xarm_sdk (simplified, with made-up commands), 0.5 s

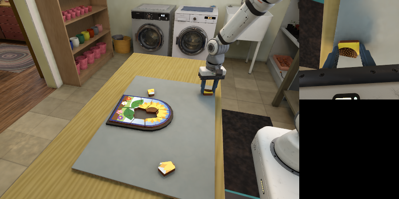R 360 -291 32, 0 0 -100, 94 33 0, 45. Camera 423 511 539, 23 -77 -60, -96 -28 -1
arm.set_servo_cartesian([359.7, -291.2, 31.8, 180.0, -0.1, 109.5])
arm.set_gripper_position(347)

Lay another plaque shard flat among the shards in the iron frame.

arm.set_servo_cartesian([362.8, -287.0, 50.4, 180.0, 0.0, 109.4])
arm.set_gripper_position(316)
